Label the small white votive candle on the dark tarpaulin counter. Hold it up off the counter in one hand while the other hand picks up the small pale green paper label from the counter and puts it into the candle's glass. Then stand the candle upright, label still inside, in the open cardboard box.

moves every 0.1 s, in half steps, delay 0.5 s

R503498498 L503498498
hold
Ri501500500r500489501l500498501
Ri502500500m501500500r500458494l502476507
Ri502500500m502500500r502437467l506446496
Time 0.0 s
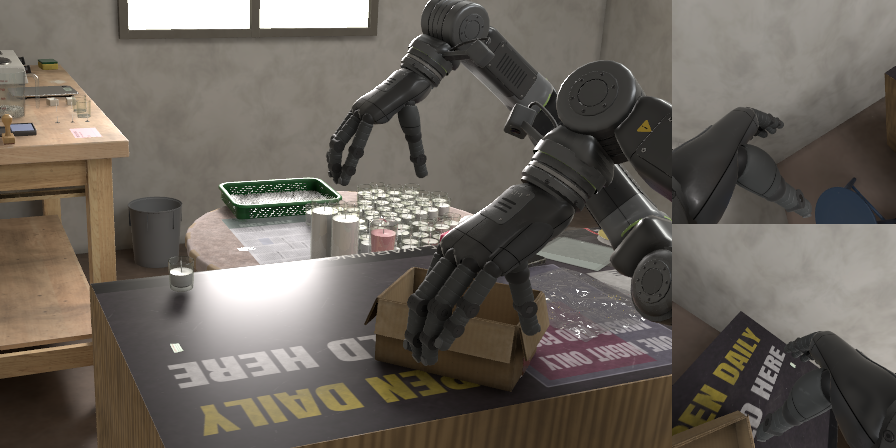C518 R519580555500600500408500460096t515488623i521606624m504606625r487607622l472604602e593575602 L536586441500600500592500540096t515512623i521394624m504394625r487393622l472396602e606562391

Rm502500500r503451448l507440468
R502496499l505463455
Rl501490466
Rl500500486
Rr500500495l500501494
hold
Li501500500r500511501l500502501
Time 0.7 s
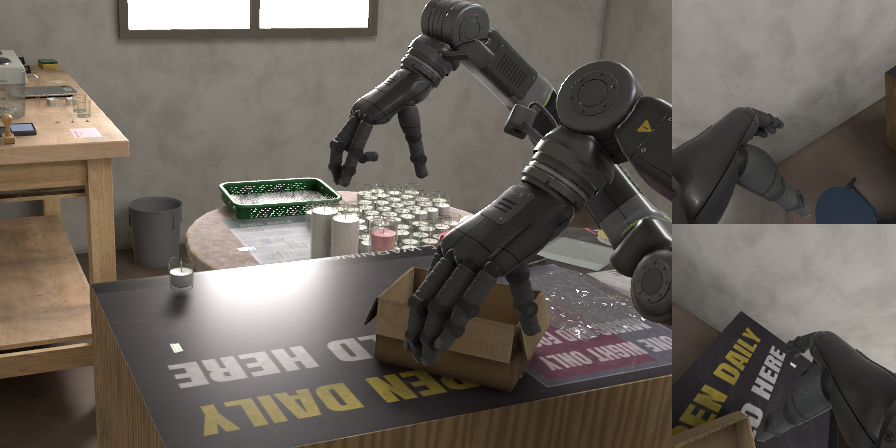C518 R519580554500600500408500460096t515488623i523605624m506606625r489542590l477549597e593575603 L536586441500600500592500540096t515512623i521394624m504394625r487393622l472396602e606562391

Li502500500m501500500r500542494l502524507
Li502500500m502500500r502563467l506554496
Lr503550448l507560468
Ll505537455
Ll501510466
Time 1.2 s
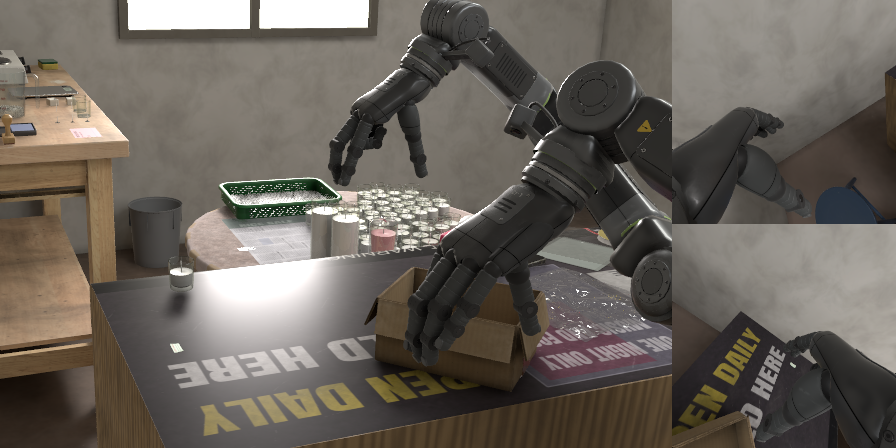C518 R519580554500600500408500460096t515488623i523606624m506606625r490540567l478539560e593575602 L536586441500600500592500540096t515512623i521394624m504394625r487393622l472396602e606562391

Ll500500486
L502498499r500499495l500499494
R502506499 L502506499e478530500
R499520498e488530500 L499522498e450580496
R498536497502500499500e482550497 L498540497e428620498
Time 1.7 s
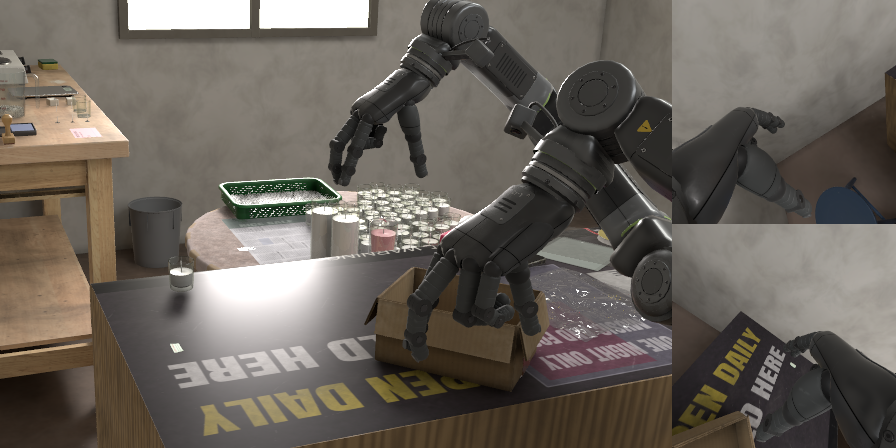C518 R519580554500600500408500460096t515488623i523606624m506606625r490540566l479539560e593575602 L536586441500600500592500540096t515512623i523394624m506394625r490461574l479462576e606562391

R498536497e482556497 L497540495e429624507
R503524498500500500500e489546498 L503526498e445592514
R510502501 L508502502e473542513
hold
hold
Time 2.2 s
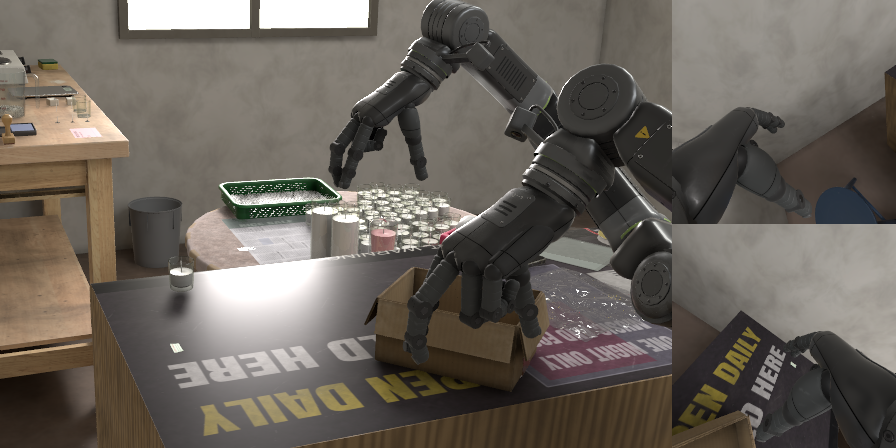C518 R519582555500600500408500460096t515488623i523606624m506606625r490540566l479539560e592577603 L536588441500600500592500540096t515512623i523394624m506394625r490460566l479461560e602568391

R502502499 L503502498
hold
Rt500501500i500497501m500499500
R491500508497504502500t500506501i500490501m500493500 L502498499
R473502522492510503500t500512501i500486501m500488500
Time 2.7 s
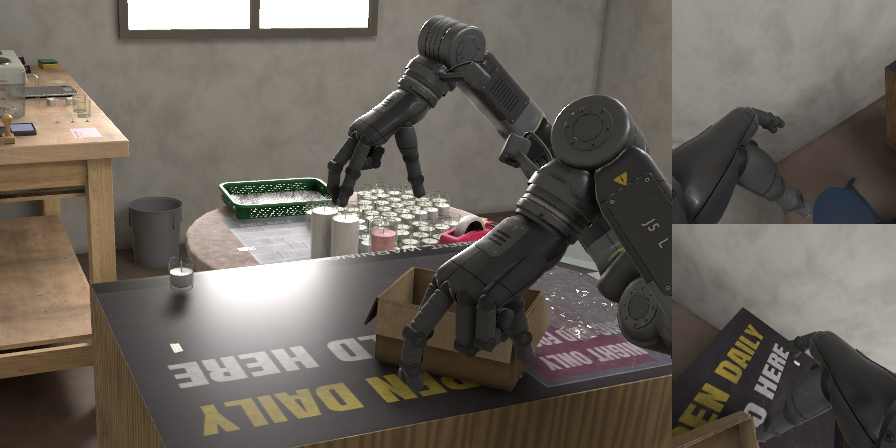C518 R519586555500600500408500460096t515488623i523606624m506606625r490540566l479539560e590586602 L536593441500600500592500540096t515512623i523394624m506394625r490460566l479461560e592586392

R447508540488520503500t500513501m500488500
R427514556482528502500t500505500m500495500
R413516565479532504500t500504500m500496500
R410518567479534504500t500505500i500497500m500497500r500500499l500500499
R410516567479534504500t500501500i501500500m500499500r500501500
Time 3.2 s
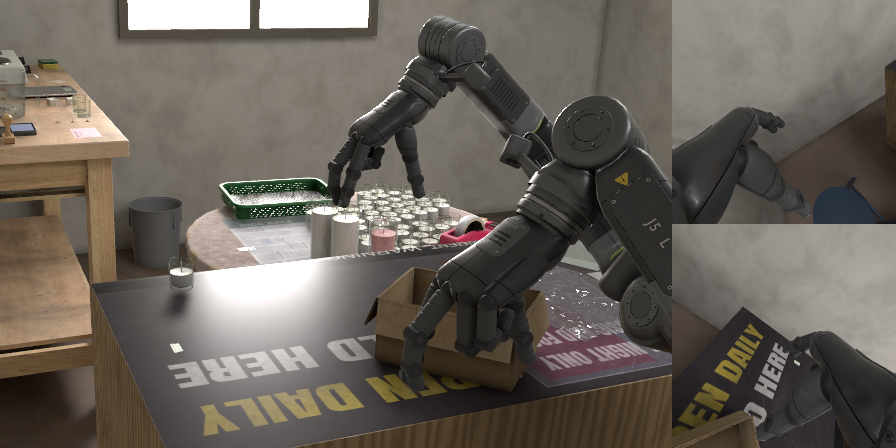C518 R518587555500600500408500461096t515490623i523601625m506604625r490540566l479539560e589586602 L536593441500600500592500540096t515512623i523394624m506394625r490460566l479461560e592586392

R411516568479534504500t499500500m500499500
R411514568480534506500t500499500i500501500l501500500
R411514568480536506500
R413518565480536506500
R418520561478534507500r500499500
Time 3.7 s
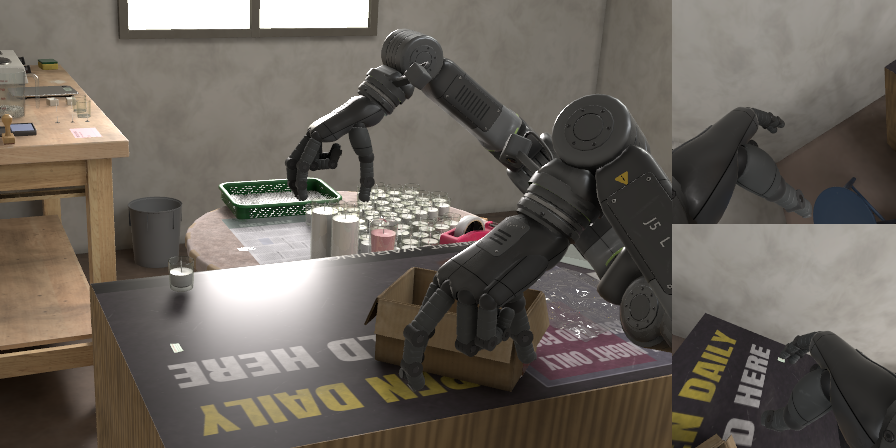C518 R500591568496599485402494482073t515503624i523590625m506592625r490540566l478539560e585589602 L536593441500600500592500540096t515512623i523394624m506394625r490460566l479461560e592586392

R423524558481536507500
R431526556486538511500
R438530549491538513500
R445534544491538513500
R449536542491538513500
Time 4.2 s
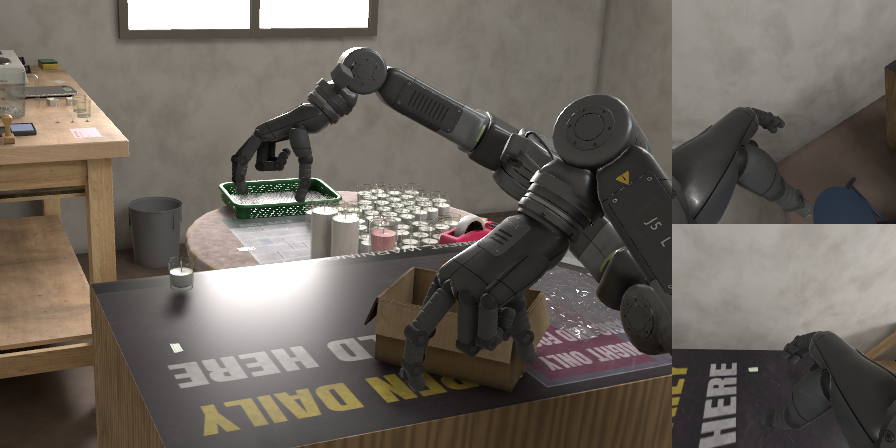C518 R477596585487594470401491513073t515503624i524591626m506591625r490541566l479539559e578587598 L536593441500600500592500540096t515512623i523394624m506394625r490460566l479461560e592586392

R449538542491538513500
R451538543492540514500
R457540544491540513500
R467542545492540514500
R479546549494540513500
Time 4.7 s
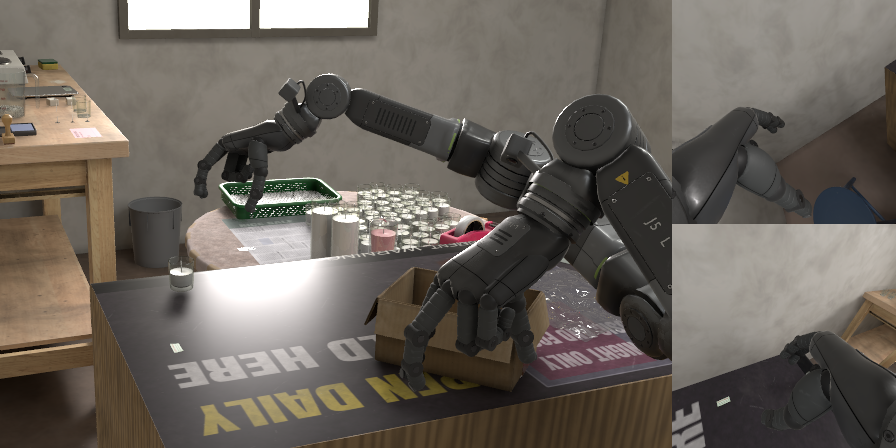C518 R460603598470589465411487543073t515503624i523591626m506591625r490540566l479539559e571587594 L536593441500600500592500540096t515512623i523394624m506394625r490460566l479461560e592586392

R495548553496538512500
R506550555498538511500 L504498500
R514550555499538513500e500492496
R517548553499536513500e495488489
R517540546498532511500
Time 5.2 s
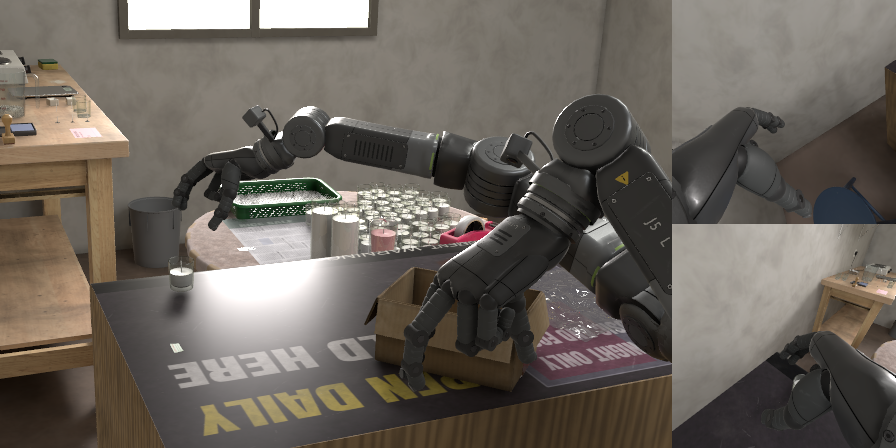C518 R447614610451582472431483571073t515503624i523591626m506591625r490540566l479539559e565589590 L536593441500600500592500540096t515512623i523394624m506394625r490460566l479461560e592586392

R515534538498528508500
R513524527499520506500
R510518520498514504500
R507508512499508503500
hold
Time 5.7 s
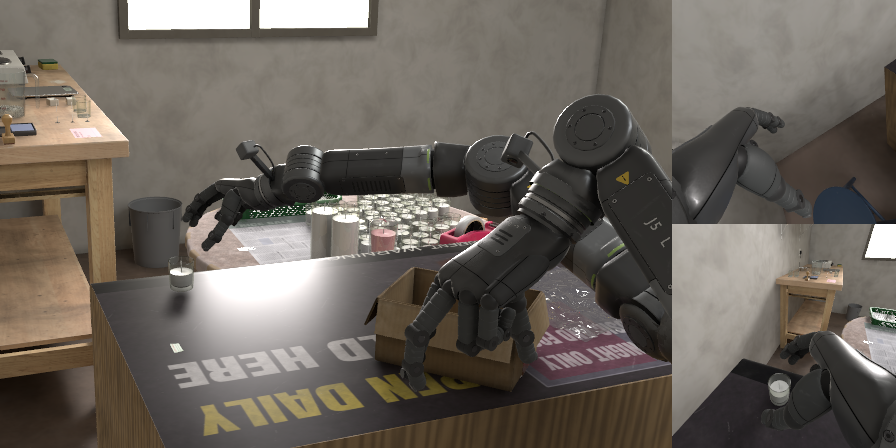C518 R447627625436576488459479589073t515503624i523591626m506591625r490540566l479539559e565588590 L536593441500600500592500540096t515512623i523394624m506394625r490460566l479461560e592586392

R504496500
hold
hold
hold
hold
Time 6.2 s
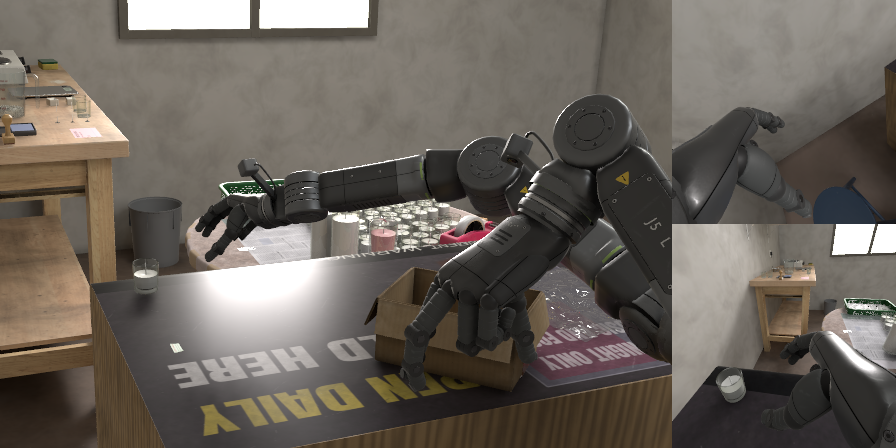C518 R449633632432573497474479594073t515503624i523591626m506591625r490540566l479539559e563588588 L536593441500600500592500540096t515512623i523394624m506394625r490460566l479461560e592586392

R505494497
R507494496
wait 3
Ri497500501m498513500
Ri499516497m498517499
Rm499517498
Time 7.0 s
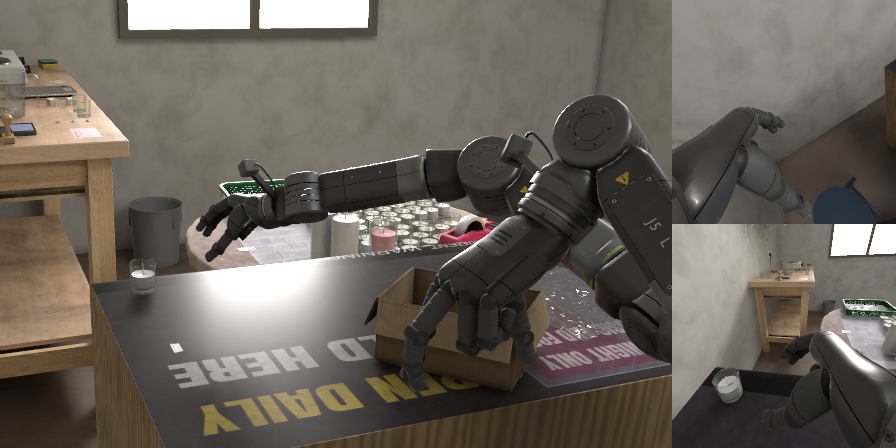C518 R449633632431573498475479594073t515503624i523591626m506591625r490540566l479539559e563588588 L536593441500600500592500540096t515512623i523394624m506394625r490460566l479461560e592586392

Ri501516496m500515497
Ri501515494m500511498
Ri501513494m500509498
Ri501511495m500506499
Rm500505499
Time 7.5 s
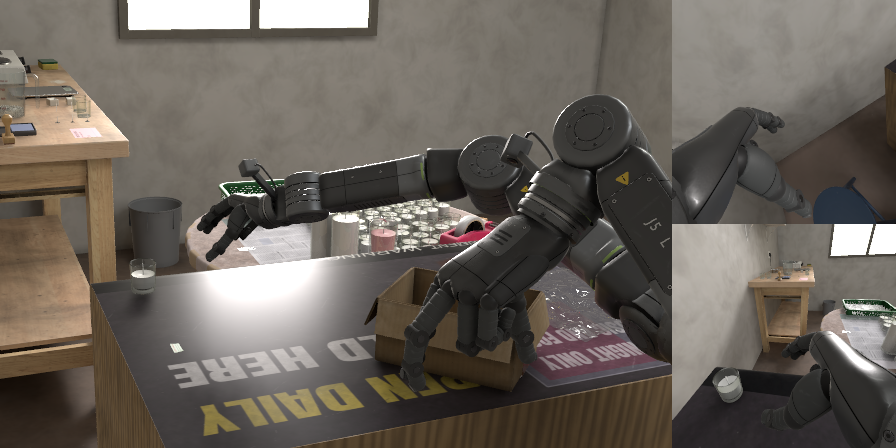C518 R449633632431573498475479594084t515503624i522600625m504605625r490540566l479539559e564588588 L536593441500600500592500540096t515512623i523394624m506394625r490460566l479461560e592586392

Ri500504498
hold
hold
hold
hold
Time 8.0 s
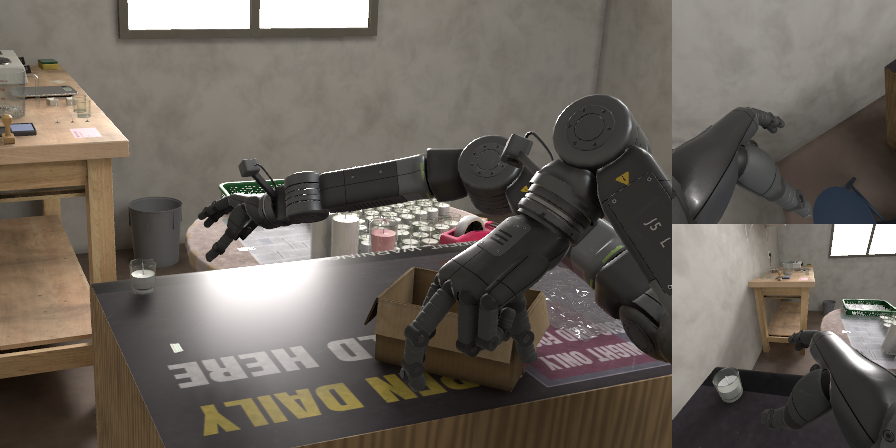C518 R449633632431573498475479594096t515503624i523622616m504621622r490540566l479539559e564588588 L536593441500600500592500540096t515512623i523394624m506394625r490460566l479461560e592586392

R503502498e506528517 L502504499
R502514496e515570538 L501514497e494512499
R503522498e517598546 L501522497e493518497
R506514501e513584535 L502514499
R506496501e507548519 L506500501
Re500520507
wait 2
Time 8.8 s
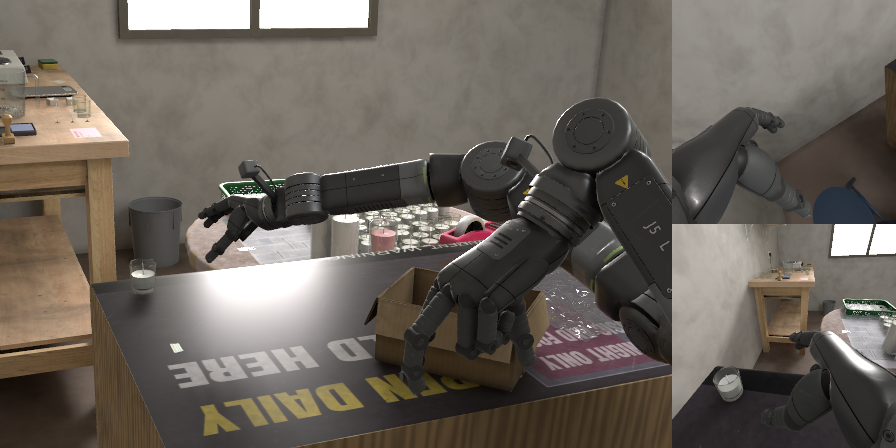C518 R449634631432573498475479594096t515503624i523624615m504623622r490540566l479539559e565593592 L536595441500600500592500540096t515512623i523394624m506394625r490460566l479461560e591588392

hold
hold
Re496484493 L503498498
Re494468487
Re490456480
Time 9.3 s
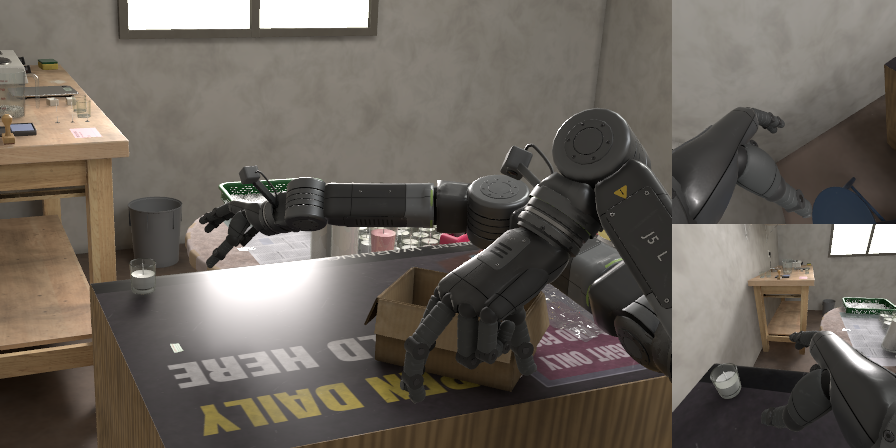C518 R450636632432573498475479594096t515503624i523624615m504623622r490540566l479539559e568605597 L536596441500600500592500540096t515512623i523394624m506394625r490460566l479461560e591589391

Re488458477
Re486458474
Re483460470
Re481460467
Re476464463
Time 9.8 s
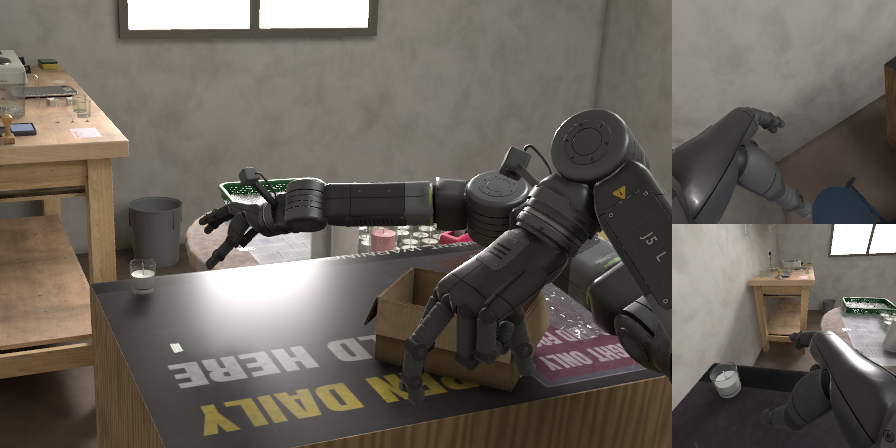C518 R449636632431573498475479594096t515503624i523624615m504623622r490540566l479539559e567602596 L536596441500600500592500540096t515512623i523394624m506394625r490460566l479461560e591589391

Re475468461
Re478476465
hold
hold
hold
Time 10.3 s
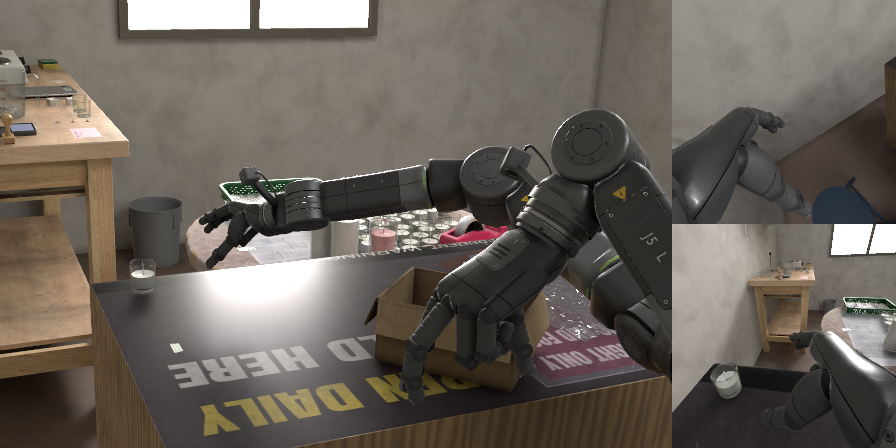C518 R449636632431573498475479594096t515503624i523624615m504623622r490540566l479539559e564592589 L536596441500600500592500540096t515512623i523394624m506394625r490460566l479461560e591589391

R498496501492500503500
R491494501486500504500
R483494503478498509500
R477494501473496513500
R469504492469498518500
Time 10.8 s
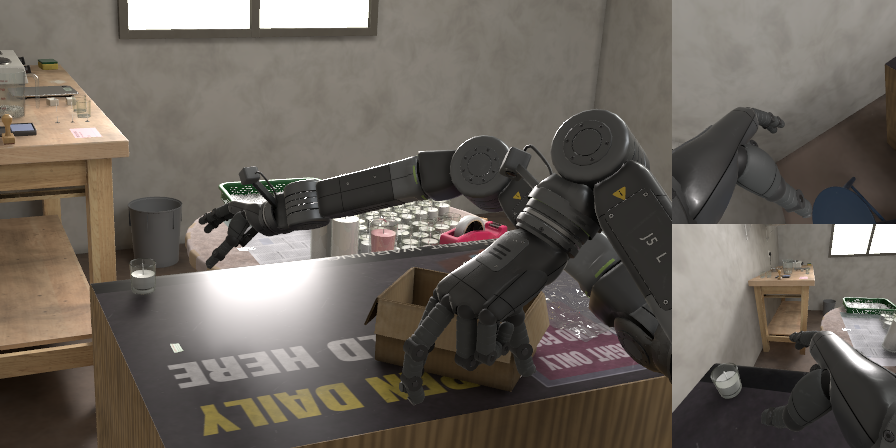C518 R449636632431573498475479594096t515503624i523624615m504623622r490540566l479539559e561586583 L536596441500600500592500540096t515512623i523394624m506394625r490460566l479461560e591589391

R458514479469502522500
R450528463477506527500
R449534454481510526500
R455532451486508523500
R464528459488508519500
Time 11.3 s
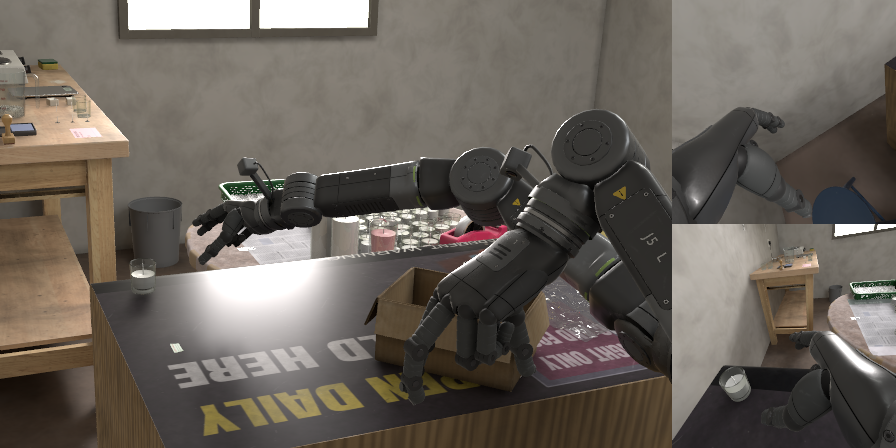C518 R446636632428568488474490596096t515503624i523624615m504623622r490540566l479539559e560594587 L536596441500600500592500540096t515512623i523394624m506394625r490460566l479461560e591589391

R477520472494506513500
R488510481495504508500
R496500490
hold
hold
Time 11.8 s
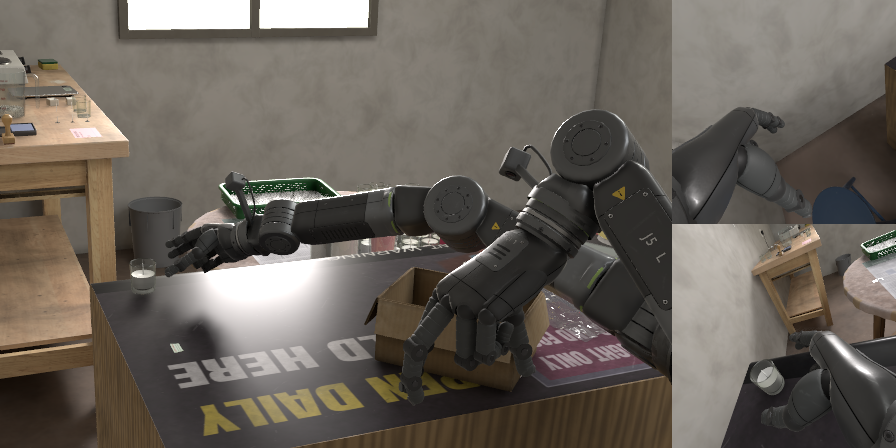C518 R433642624415549479479505598096t515503624i523624615m504623622r490540566l479539559e551602580 L536596441500600500592500540096t515512623i523394624m506394625r490460566l479461560e591589391

hold
hold
hold
hold
R508496497
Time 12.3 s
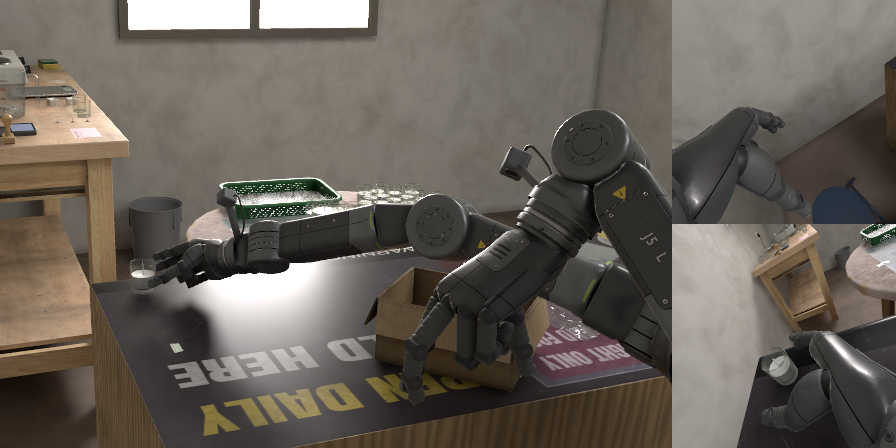C518 R428645620412543480482507598096t515503624i523624615m504623622r490540566l479539559e545605574 L536596441500600500592500540096t515512623i523394624m506394625r490460566l479461560e591589391

hold
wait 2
R499496491498502504500
R494494487494502506500
R488492481491504508500
R488492481490504506500
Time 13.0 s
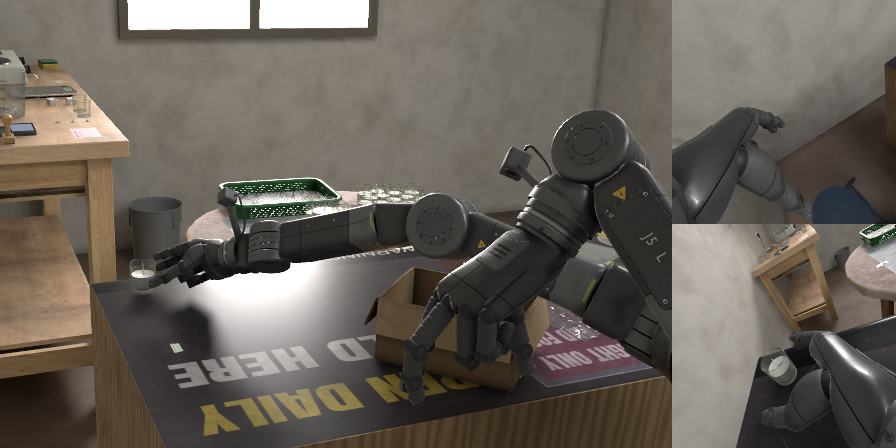C518 R429645620412543480482507598096t515503624i523624615m504623622r490540566l479539559e545604574 L536596441500600500592500540096t515512623i523394624m506394625r490460566l479461560e591589391

R487494473492500505500
R490494469493496504500
R495496465494492502500
R496496464496490500500
R497496466497490499500
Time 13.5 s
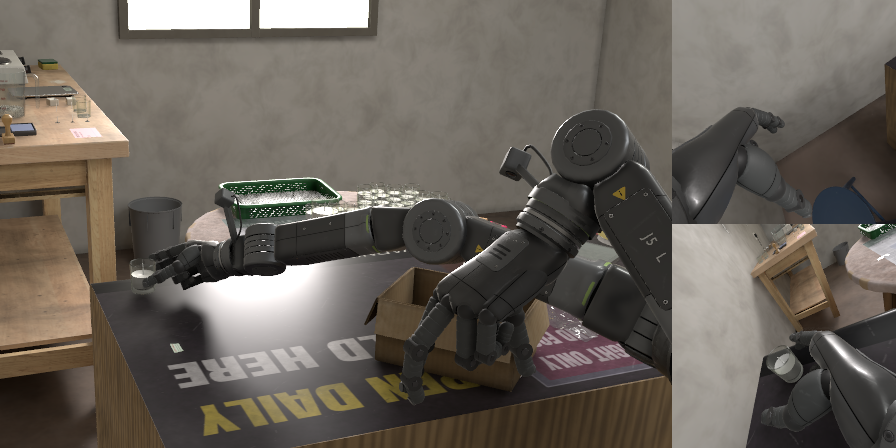C518 R426644618410539480483511598096t515503624i523624615m504623622r490540566l479539559e544605572 L536596441500600500592500540096t515512623i523394624m506394625r490460566l479461560e591589391

R497496466498490501500
R499498465498490501500
R501496464498490501500
R505496466497490499500
R508496471496492498500
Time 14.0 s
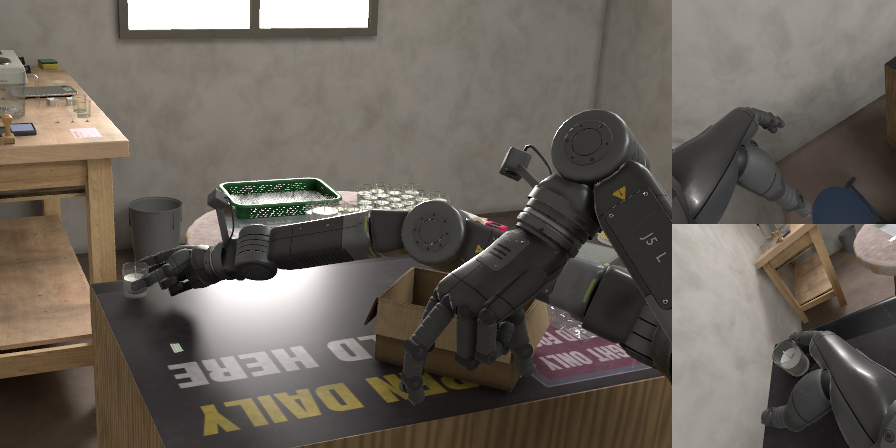C518 R423644610410536474478516596096t515503624i523624615m504623622r490540566l479539559e543607572 L536596441500600500592500540096t515512623i523394624m506394625r490460566l479461560e591589391

R511496476498492497500
R510496479499492498500
R509496485
hold
hold
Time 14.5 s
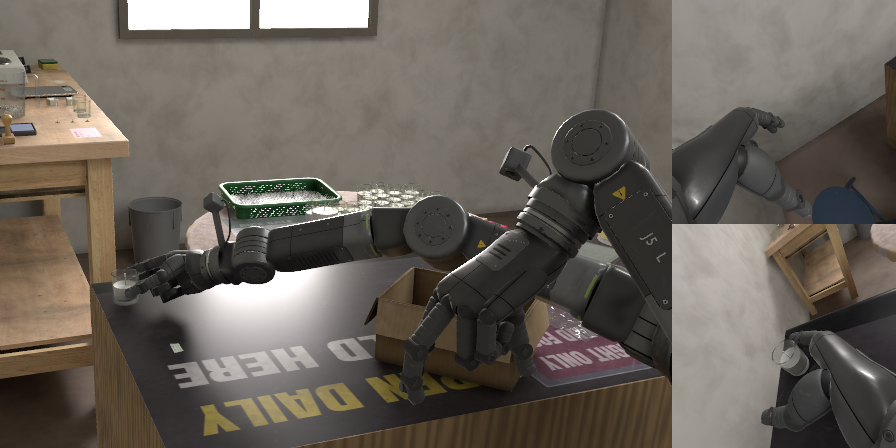C518 R421644603413535466471517594096t515503624i523624615m504623621r490540566l479539559e544606573 L536596441500600500592500540096t515512623i523394624m506394625r490460566l479461560e591589391

hold
R503498498503500501500
R502498499504500500500
R496502498513502499500
R492504498519504497500
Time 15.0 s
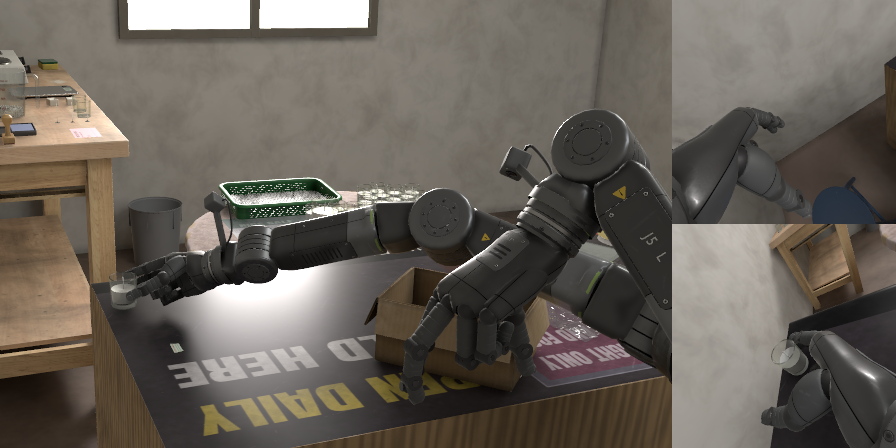C518 R422644599415536462467519593096t515503624i523624615m504623621r490540566l479539559e546604574 L536596441500600500592500540096t515512623i523394624m506394625r490460566l479461560e591589391

R489504493522504498500
R491502494518504498500
R497498492514502500500
R501496494
hold
hold
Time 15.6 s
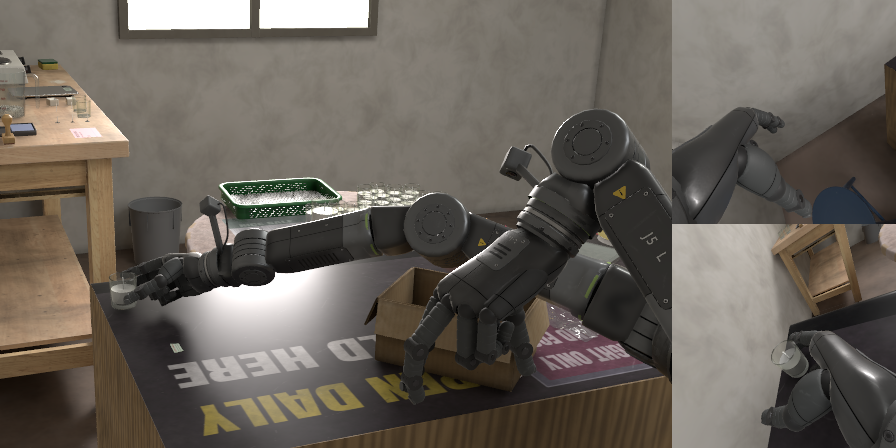C518 R421645600415540466468512594096t515503624i523624615m504623621r490540566l479539559e543605571 L536596441500600500592500540096t515512623i523394624m506394625r490460566l479461560e591589391

hold
hold
Ri499493504m500490503
R505496497i498486507m499483505
Ri499485507m499483504
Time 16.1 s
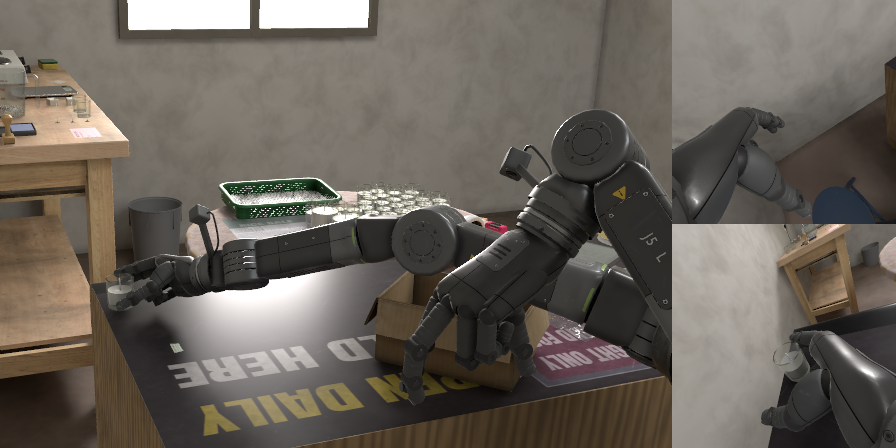C518 R419646599415544471470503595096t515503624i523624615m504623621r490540566l479539559e539606564 L536596441500600500592500540096t515512623i523394624m506394625r490460566l479461560e591589391

Ri499484506m499483503
Ri500484505m500483502
Ri500486504m500483501
Ri500490502m500484500
Rm500488498
Ri500497500m501492498
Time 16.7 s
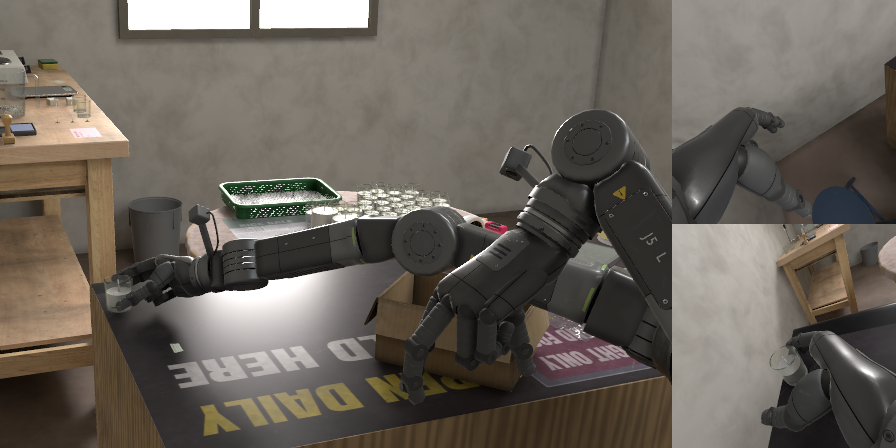C518 R419646599415544472470503595090t515503624i522610622m504606626r490540566l479539559e539606564 L536596441500600500592500540096t515512623i523394624m506394625r490460566l479461560e591589391

Ri500497499
Rm500499499
Ri500496499
Ri499495499
R505498497502500499500
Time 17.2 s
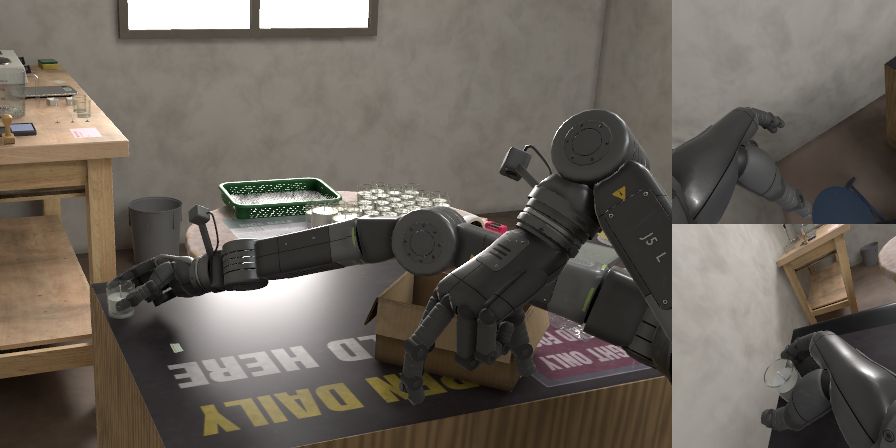C518 R418646599415544472470503595069t515503624i522592627m504581626r490540566l479539559e539606564 L536596441500600500592500540096t515512623i523394624m506394625r490460566l479461560e591589391

R503500493504498495500i500498500
R503498493506498491500
R506496491511496488500
R511496484515494483500
R514496474519494478500
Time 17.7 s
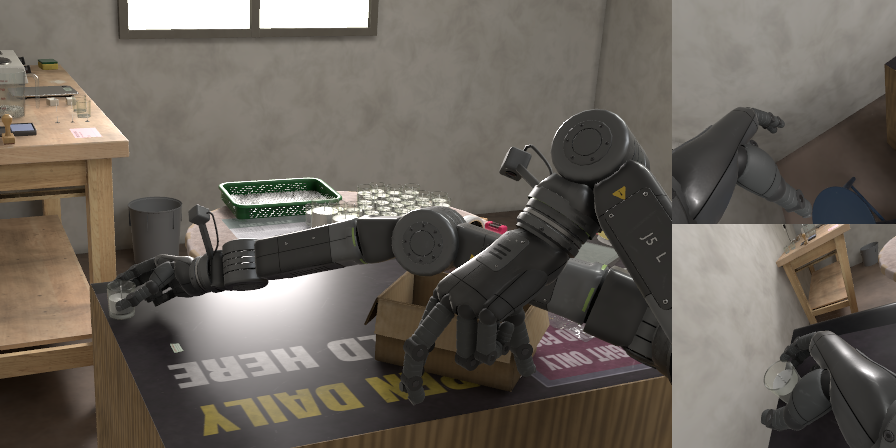C518 R418646599415544472470503595064t515503624i521585625m504580625r490540566l479539559e539606564 L536596441500600500592500540096t515512623i523394624m506394625r490460566l479461560e591589391

R518496469521494477500
R520496468523494476500
R518496469520494475500
R516498473518494477500
R514498477516494480500
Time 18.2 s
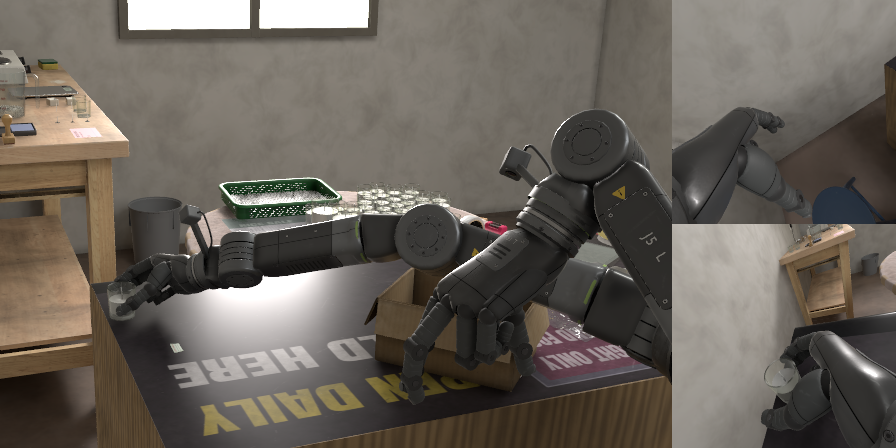C518 R419647597421555473467498594064t515503624i521584625m504580625r490540566l479539559e540607566 L536596441500600500592500540096t515512623i523394624m506394625r490460566l479461560e591589391

R513498480514496484500
R513496483511498488500
R510496486509498492500
R506496494506498494500
R502494499504498495500
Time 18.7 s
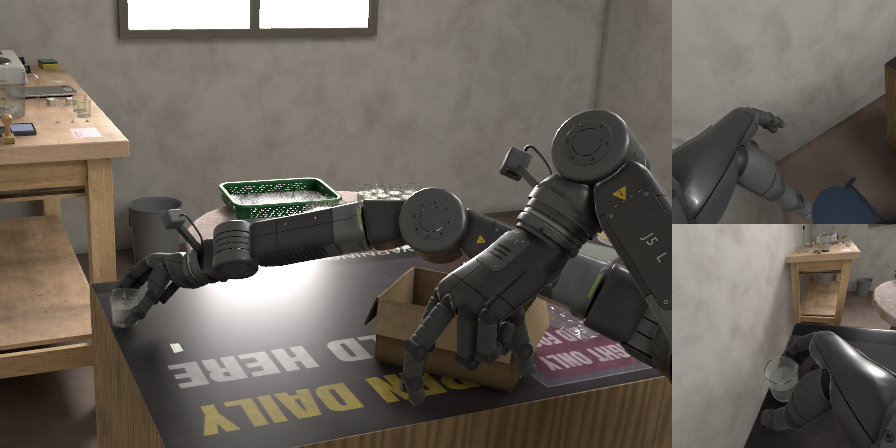C518 R422648590435573481461489591064t515503624i521584625m504580625r490540566l479539559e541601564 L536596441500600500592500540096t515512623i523394624m506394625r490460566l479461560e591589391

R500492504505500497500
R508486509
R514484508
hold
hold
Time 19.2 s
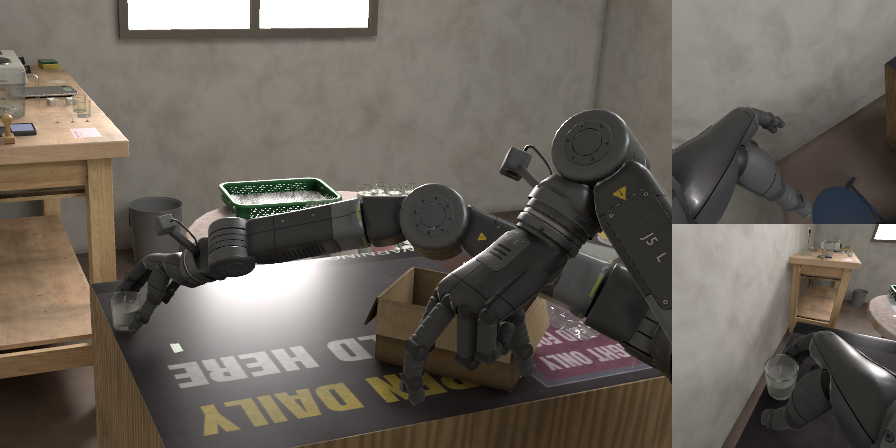C518 R424648588442580485458486589064t515503624i521584625m504580625r490540566l479539559e540599562 L536596441500600500592500540096t515512623i523394624m506394625r490460566l479461560e591589391

R504498500
hold
R504496500
hold
R504494500
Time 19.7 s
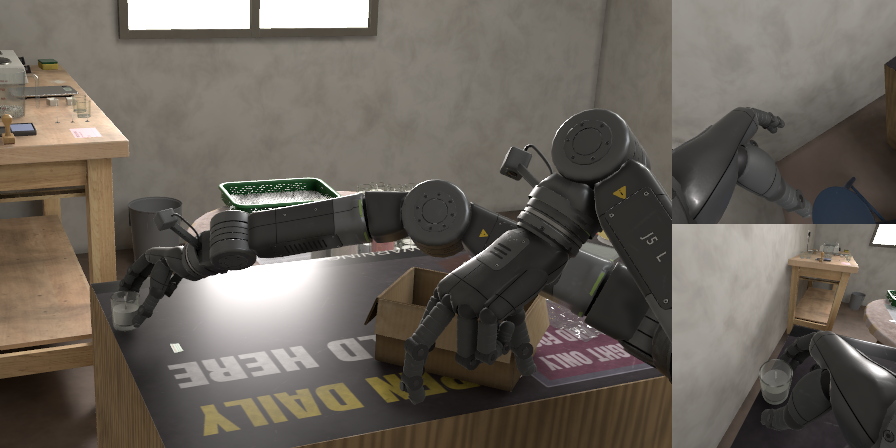C518 R425646589443581487457485589064t515503624i521584625m504580625r490540566l479539559e541598563 L536596441500600500592500540096t515512623i523394624m506394625r490460566l479461560e591589391

hold
R504496500
hold
R504496500
hold
Rt500502500i502499500m503499500
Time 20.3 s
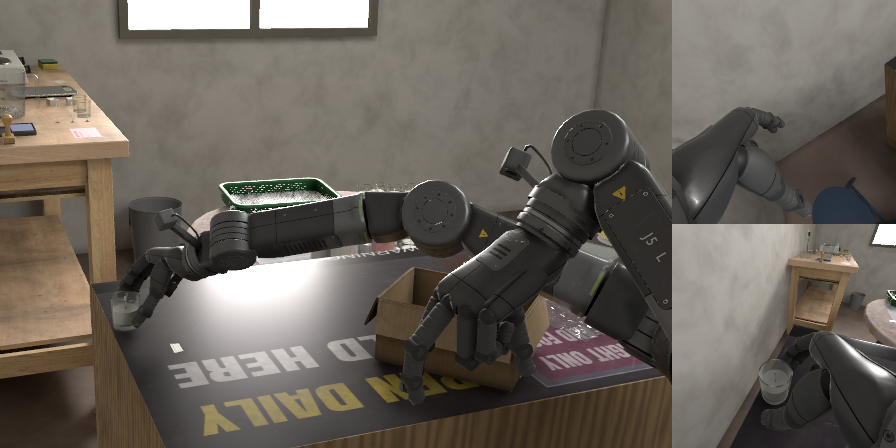C518 R425646590443581487457485589064t515503624i521584625m504580625r490540566l479539559e541598563 L536596441500600500592500540096t515512623i523394624m506394625r490460566l479461560e591589391

R499496498t500508500i502494500m503493500
R494496499t500512500i502489500m502489500
Rt500512500i501488500m500490500
Rt500512500i500489500m500495500
R503496498t500511500i500494500m500498500
Rt500501500i500499500
R504496500t501505499i499496499m500496499r500501498l500500499
Rt501511498i499493498m499493498r500500497l500500497
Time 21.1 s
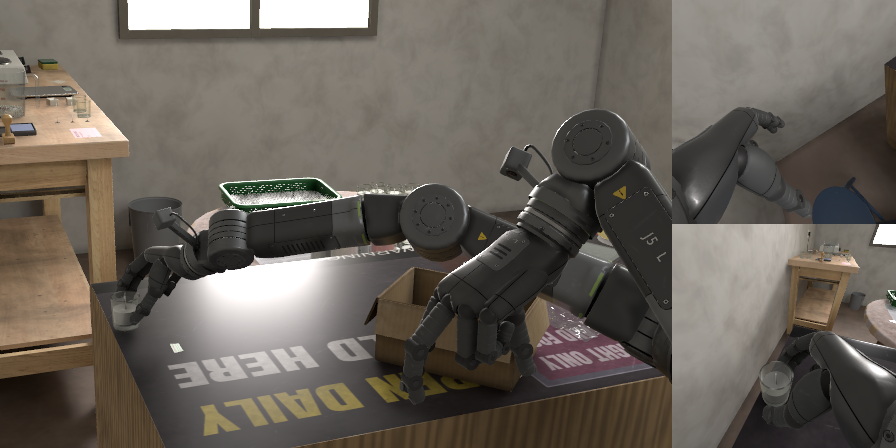C518 R424646590443581487457485589051t515510624i523578626m507573625r490540566l479539559e540600562 L536596441500600500592500540096t515512623i523394624m506394625r490460566l479461560e591589391

Rt501514497i499492498m499493497r500500497
R505492497t501516497i499491498m500491497r500500497l501500497
R508482495m500492498r500500497
R516470488500498500500r500500497l501501498
R531464474500490500500r500500497l500500498e525444513
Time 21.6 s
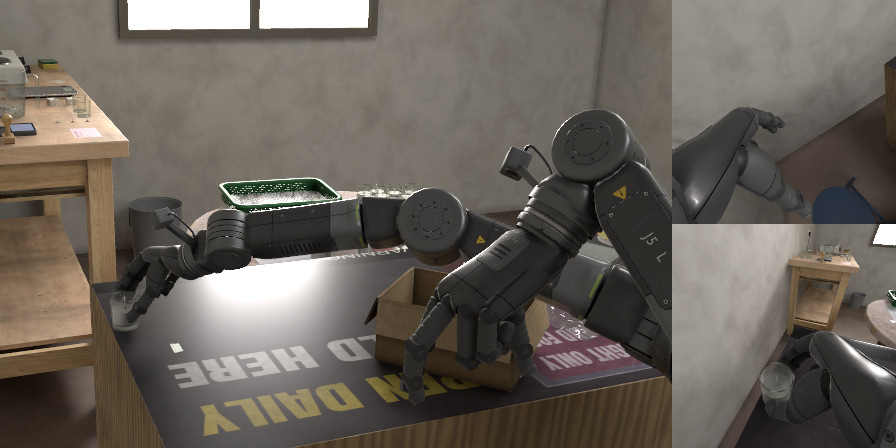C518 R423646590443581487457485589040t515516625i524572626m507569625r490540566l479539559e540601562 L536596441500600500592500540096t515512623i523394624m506394625r490460566l479461560e591589391

R545464459500482500500
R561470443500474500500r500501497l500500498
R569476433500468500500
R573480428500464500500
R568480431499464498500r499501499l500501499
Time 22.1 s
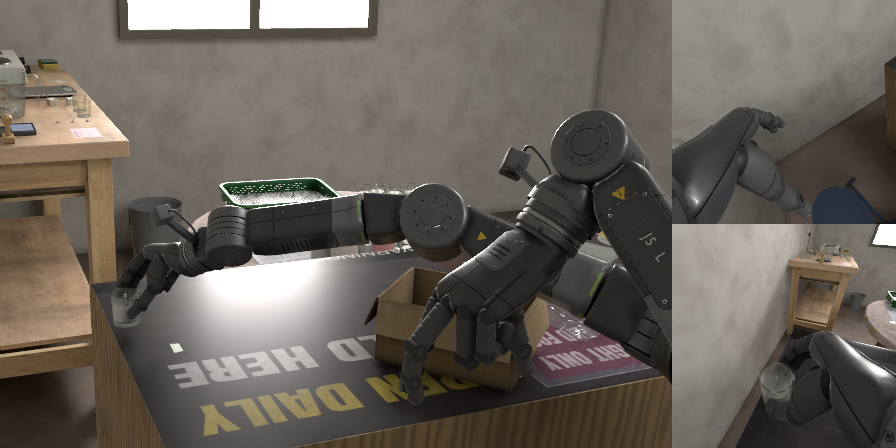C518 R424644589443581487457485589037t515516624i523570625m506567625r491540561l479539555e541598563 L536596441500600500592500540096t515512623i523394624m506394625r490460566l479461560e591589391

R560482438499468498500
R551486449500474500500
R539488461500480500500r500501499l500501499e527484516
R528492473500486500500
R515492483
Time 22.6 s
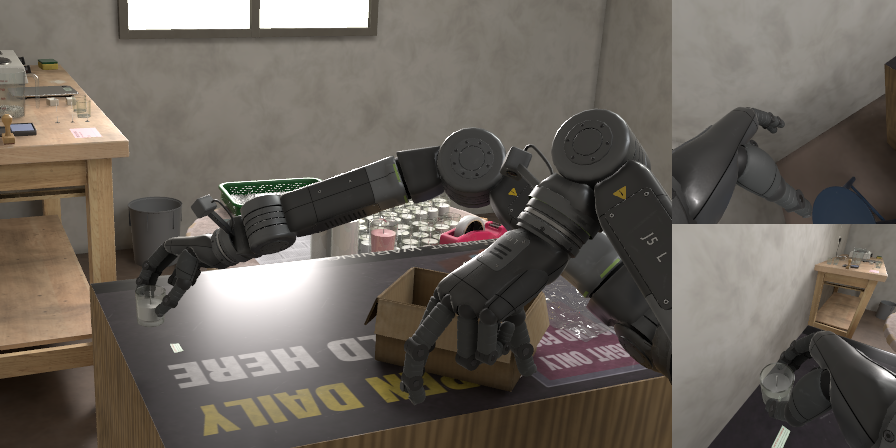C518 R438637575447581475439484578037t515516624i523570625m506567625r491541557l479540552e554579569 L536596441500600500592500540096t515512623i523394624m506394625r490460566l479461560e591589391

hold
hold
hold
hold
R504496500
